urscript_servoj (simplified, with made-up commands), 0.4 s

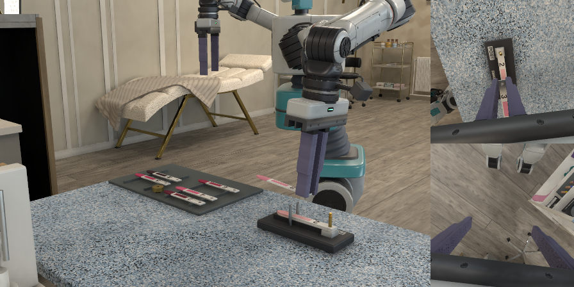R joints 114 17 -84 99 -65 98 -95, 372 -20 234, 0 0 -100, 0 100 0, 128. L joints 65 141 -92 81 -62 72 85, -16 726 90, 10 2 -99, 49 87 6, 16. Torso joints 372. Camera -80 1610 387, 25 -94 -23, -97 -26 -1
right: servoj([1.9869, 0.2961, -1.4746, 1.7192, -1.1400, 1.7159, -1.6668])
right: rq_move(0)
left: servoj([1.1272, 2.4625, -1.6087, 1.4136, -1.0822, 1.2610, 1.4918])
left: rq_move(224)
set_torso([0.372])

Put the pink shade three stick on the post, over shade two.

left: servoj([1.2412, 2.4313, -1.6904, 1.1687, -1.0465, 1.2896, 1.2691])
left: rq_move(232)
